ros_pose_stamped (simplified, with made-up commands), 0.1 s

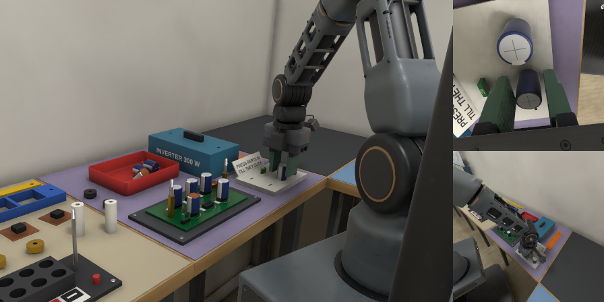R 432 -134 41, 0 -1 -100, -96 -29 0, 33. Base. Camera -208 537 378, 75 -58 -32, -59 -80 7
pose: {position: {x: 0.4316, y: -0.1342, z: 0.0407}, orientation: {x: 0.803, y: -0.596, z: 0.000, w: 0.003}}
gripper: {position: 0.0333}
base: {forward: 0.0000, left: 0.0000, turn_left: 0.000}

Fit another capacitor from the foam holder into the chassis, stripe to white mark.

pose: {position: {x: 0.4317, y: -0.1342, z: 0.0408}, orientation: {x: 0.803, y: -0.596, z: 0.001, w: 0.003}}
gripper: {position: 0.0003}
